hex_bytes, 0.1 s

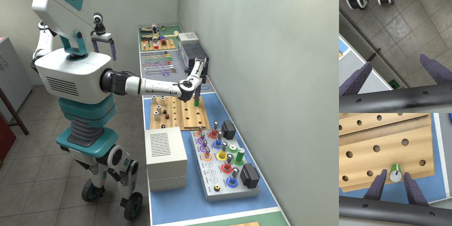R 178 821 1142, 0 100 0, 32 0 95, 46. L -456 634 1377, 0 100 0, -93 0 37, 128. Base. Camera 916, -1 64 77, 100 1 0

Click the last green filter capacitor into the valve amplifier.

7FE8008A2800800800A3F800800800800800800000800800800
